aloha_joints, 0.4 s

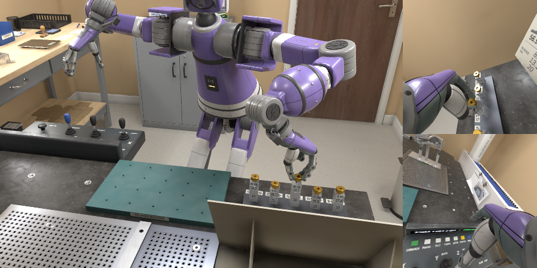R joints 120 97 -66 143 80 -91 61, 350 -332 272, 0 0 -100, 95 -30 0, 96, tips 15 -12 123, 21 106 124, 4 106 125, -13 107 122. L joints 130 68 -116 97 81 -112 158, 406 457 123, 0 0 -100, 66 -75 0, 13, tips 15 -31 124, 24 -60 126, 6 -59 125, -10 -43 55. Torso joints 441. Camera 1225 640 695, -76 -44 -48, -50 87 -1
[2.267, 1.192, -2.028, 1.701, 1.405, -1.949, 2.759, 0.14, 0.015, -0.031, 0.124, 0.024, -0.060, 0.126, 0.006, -0.059, 0.125, -0.010, -0.043, 0.055, 2.102, 1.685, -1.147, 2.492, 1.401, -1.594, 1.071, 1.00, 0.015, -0.012, 0.123, 0.021, 0.106, 0.124, 0.004, 0.106, 0.125, -0.013, 0.107, 0.122, 0.441]

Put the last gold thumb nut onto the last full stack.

[2.246, 1.189, -2.030, 1.696, 1.399, -1.928, 2.764, 0.00, 0.017, -0.043, 0.121, 0.022, -0.051, 0.123, 0.006, -0.056, 0.124, -0.010, -0.043, 0.055, 2.101, 1.681, -1.147, 2.491, 1.400, -1.596, 1.073, 1.00, 0.015, -0.012, 0.123, 0.021, 0.106, 0.124, 0.004, 0.106, 0.125, -0.013, 0.107, 0.122, 0.441]
